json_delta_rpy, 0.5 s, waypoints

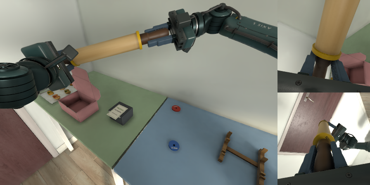R 508 -83 521, 0 97 -23, -77 -14 -62, 31. L 511 182 462, 99 -4 -10, -11 -25 -96, 32. Base. Head -6 34. Camera 118 -9 584, 82 -8 -57, -10 -100 0

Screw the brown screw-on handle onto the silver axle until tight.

{"right": {"position": {"x": 0.2, "y": -0.3, "z": 1.0}, "rotation": {"roll": 0.4, "pitch": -0.6, "yaw": 0.0}, "grip": 0.40}, "left": {"position": {"x": -0.7, "y": 0.1, "z": 1.0}, "rotation": {"roll": -0.5, "pitch": -0.1, "yaw": 0.1}, "grip": 0.00}, "base": {"forward": 0.0, "left": -0.1, "turn_left": 0.0}}
